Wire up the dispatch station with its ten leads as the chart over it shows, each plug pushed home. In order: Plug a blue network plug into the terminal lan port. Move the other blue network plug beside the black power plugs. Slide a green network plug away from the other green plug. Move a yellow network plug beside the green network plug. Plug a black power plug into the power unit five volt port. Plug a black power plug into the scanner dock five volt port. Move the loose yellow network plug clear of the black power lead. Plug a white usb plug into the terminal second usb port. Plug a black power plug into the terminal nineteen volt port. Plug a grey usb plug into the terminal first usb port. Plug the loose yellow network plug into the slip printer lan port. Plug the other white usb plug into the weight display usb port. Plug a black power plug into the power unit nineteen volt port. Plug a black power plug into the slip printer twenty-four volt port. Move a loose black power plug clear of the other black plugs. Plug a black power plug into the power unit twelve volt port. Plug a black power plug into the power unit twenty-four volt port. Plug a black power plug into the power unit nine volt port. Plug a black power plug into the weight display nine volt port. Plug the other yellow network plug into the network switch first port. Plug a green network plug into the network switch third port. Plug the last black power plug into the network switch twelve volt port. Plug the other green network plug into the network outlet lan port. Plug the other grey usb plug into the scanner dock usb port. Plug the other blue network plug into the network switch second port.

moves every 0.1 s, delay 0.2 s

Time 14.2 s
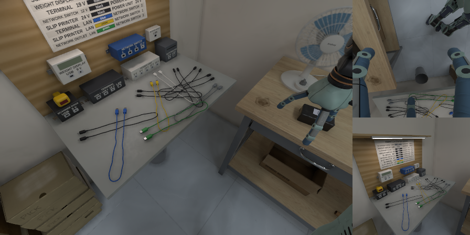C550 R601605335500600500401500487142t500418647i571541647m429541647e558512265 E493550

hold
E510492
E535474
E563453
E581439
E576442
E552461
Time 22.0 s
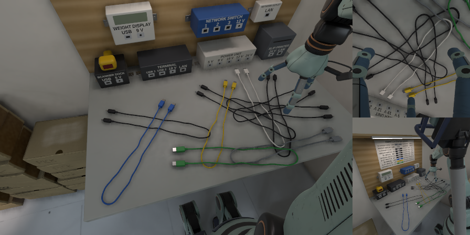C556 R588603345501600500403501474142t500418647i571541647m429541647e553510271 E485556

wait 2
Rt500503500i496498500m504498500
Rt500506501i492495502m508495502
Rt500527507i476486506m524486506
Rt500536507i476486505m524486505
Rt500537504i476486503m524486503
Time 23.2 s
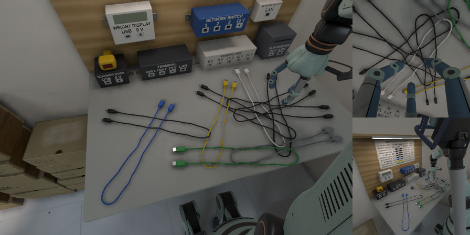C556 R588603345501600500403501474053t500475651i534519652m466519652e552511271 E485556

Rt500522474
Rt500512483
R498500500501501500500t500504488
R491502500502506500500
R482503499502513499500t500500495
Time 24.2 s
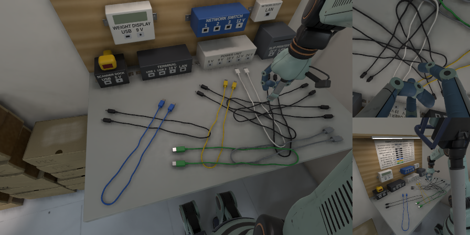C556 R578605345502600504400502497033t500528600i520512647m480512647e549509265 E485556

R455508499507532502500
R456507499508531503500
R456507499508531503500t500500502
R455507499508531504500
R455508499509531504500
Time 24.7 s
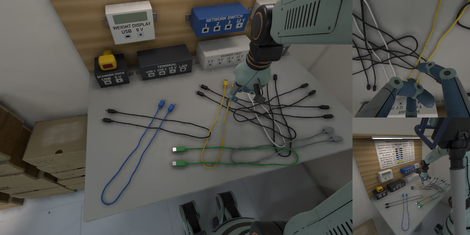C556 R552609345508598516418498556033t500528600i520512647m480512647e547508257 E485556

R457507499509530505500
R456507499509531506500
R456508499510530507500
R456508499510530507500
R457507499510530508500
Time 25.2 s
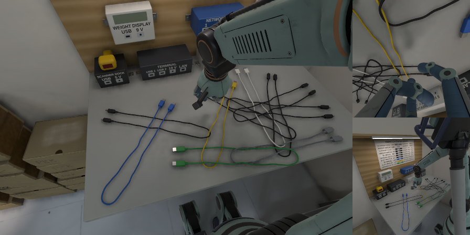C556 R527613344513596526462481590033t500528602i520512647m480512647e547508259 E485556

R457508500510529508500
R457507500510528508500
R461506499510525508500
R470505499508519507500
R480504500506513506500
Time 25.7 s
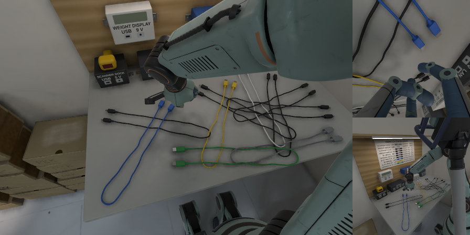C556 R504617344518592535517462591033t500528602i520512647m480512647e540511267 E485556

R490502501503507503500
hold
hold
hold
hold
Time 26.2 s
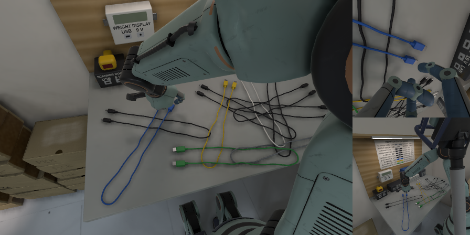C556 R494618344519590539538456581033t500528602i520512647m480512647e535513271 E485556

R499512500501500500500
R498524501502501500500
R498526501
R499523500
R501513500
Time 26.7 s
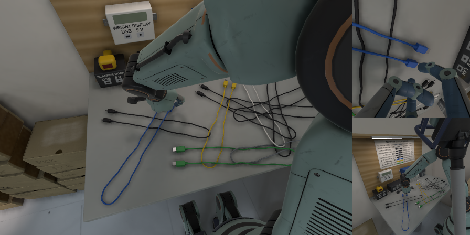C556 R494623344519589540539455581033t500528602i520512647m480512647e533514273 E485556

R500505500
hold
R500500500
Ri492495500m508495500
Ri484490494m516490494
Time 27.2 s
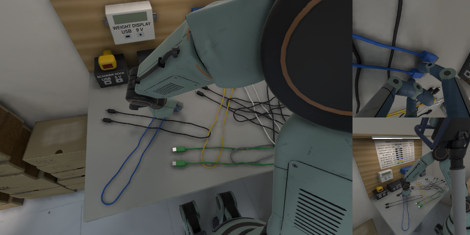C556 R493630344519589541539455580033t500528602i520512647m480512647e530516276 E485556

Ri483490493m517490493
Ri482490490m518490490
Ri479493488m521492488
Rm520494489
Ri480496489m520496489
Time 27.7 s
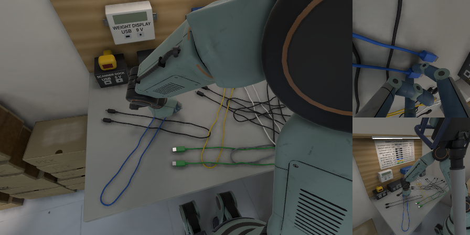C556 R493630344519589541539455580021t500528602i513503645m487503645e530516275 E485556

hold
hold
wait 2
R500490500
R503480503500498500500
R514474512500492500500
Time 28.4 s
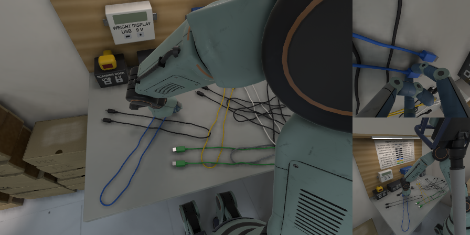C556 R493630344519589541539455580020t500528602i513502645m487502645e530516275 E485556

R524475522499485500500
R530479533499480500500
R531485540500478501500
R529491544501476501500
R526494547503476500500
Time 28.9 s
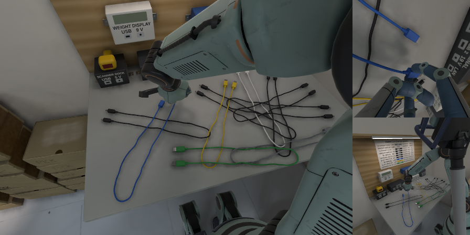C556 R502618353510590543522456587020t500528602i513501645m487502645e539512270 E485556

R522497546504478499500
R518498542504480499500
R513499533504484499500
R509500523503489500500
R505500511502494500500
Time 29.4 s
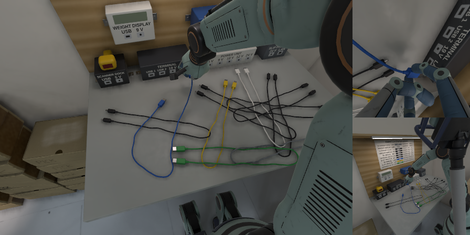C556 R514615375493588546490453588020t500528602i513501645m487502645e542514277 E485556

hold
hold
hold
hold
hold
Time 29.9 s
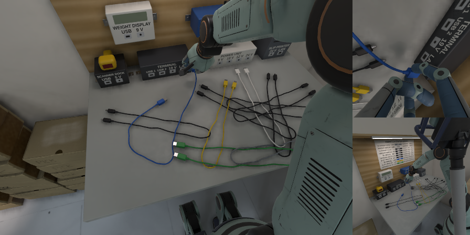C556 R517614384487587548478450584020t500528602i513501645m487501645e542516281 E485556

hold
hold
hold
R494508500
R489516500501500500500
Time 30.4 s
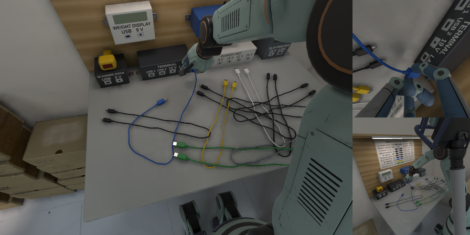C556 R517615384487587548478450584020t500528602i513501645m487501645e542516280 E485556

R486522501502500500500
R485522502502500500500
R488515506
R493508509
R496502507
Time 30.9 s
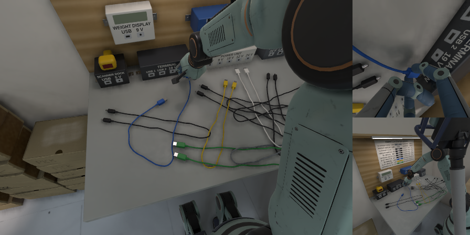C556 R512623384487586550478448583020t500528602i513501645m487502645e540518285 E485556

hold
hold
hold
hold
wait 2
R501500501
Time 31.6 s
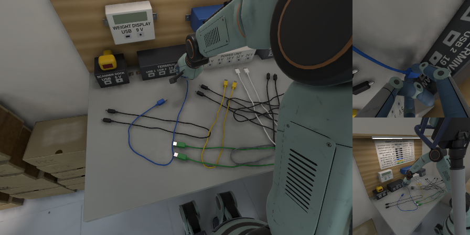C556 R509625387487585550478448583020t500528602i513501645m487501645e538520288 E485556

hold
hold
hold
hold
R500499500501499501500
R499499500502499501500
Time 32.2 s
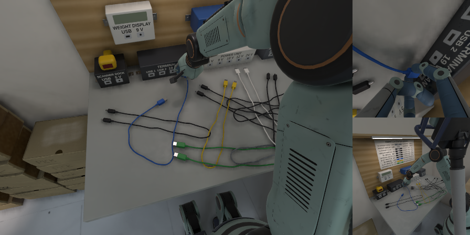C556 R510625387487585550478448583020t500528602i513501645m487501645e538520288 E485556

hold
R499500501
R500500503
R500501503
R499500503
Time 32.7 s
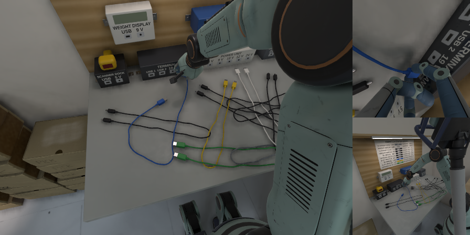C556 R509624388486584552478446581020t500528602i513501645m487501645e539520288 E485556

R499499503
R499500503
R499500503
R499500504
R499500504
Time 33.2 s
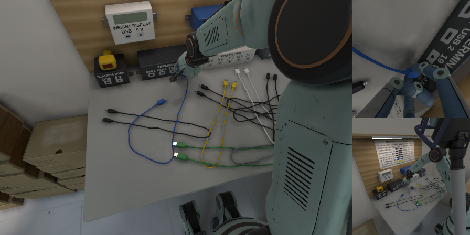C556 R509624389486585552478447581020t500528602i513500644m487500644e538521289 E485556

R499500505
R498500505
R498501506
R499501506
R499500506
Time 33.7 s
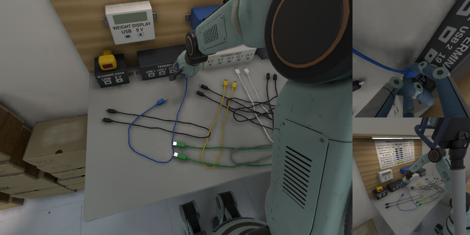C556 R508624391486585551478447582020t500528602i513498644m487498643e538521290 E485556

R498500506
hold
hold
hold
R499500504
R499499505
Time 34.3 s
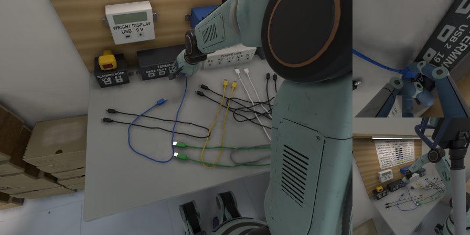C556 R508624392486585551477447582021t500528602i513496643m487496642e538522291 E485556

R499501505
R499503505
R499502504
R499499504
R499500504
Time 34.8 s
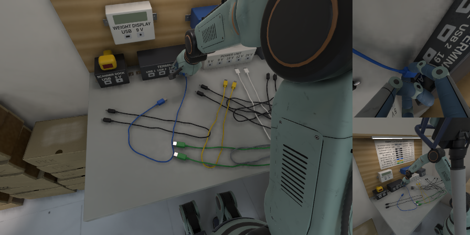C556 R508624392486585551477447582021t500528602i513495642m487495642e537522291 E485556

R499503504
hold
R499501504
R499500504
hold
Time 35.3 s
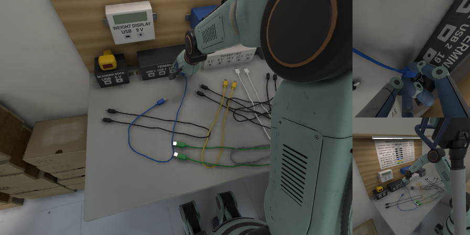C556 R508625392486585551477447582021t500528602i513495642m487495642e537522291 E485556

hold
R499499505
R499498505
R499500505
R499503505
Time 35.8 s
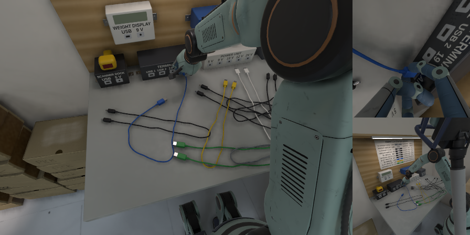C556 R508624392486585551477447582021t500528602i513495642m487495642e537522291 E485556

R499501505
R499499505
R499500503
R499503503
R499501503
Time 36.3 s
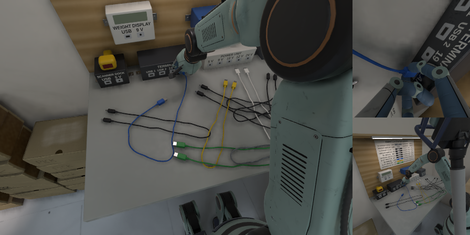C556 R508624393486585551477447582021t500528602i513495642m487495642e537522292 E485556

R499498503
R499500503
R499503503
R500501503
R500498503
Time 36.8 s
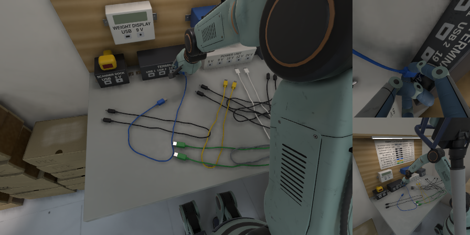C556 R508624393486585551477447582021t500528602i513495642m487495642e537522292 E485556

R499500503
R499503503
R499502503
R499500503
hold
